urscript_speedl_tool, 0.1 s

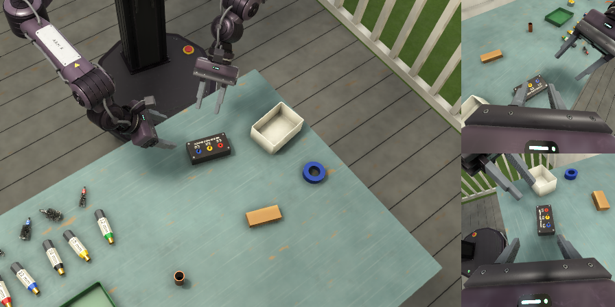R -85 1230 748, 64 73 24, 34 0 -94, 78. L 22 1199 811, -20 67 -71, -96 1 28, 40. Camera 2116, 6 87 49, 100 -7 0

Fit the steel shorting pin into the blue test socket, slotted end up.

speedl(in_tool([0.005, -0.009, -0.004, 0.00, 0.00, 0.00]), a=5) # right
rq_move(74) # right
speedl(in_tool([0.000, 0.000, 0.000, 0.00, 0.00, 0.00]), a=5) # left
rq_move(162) # left
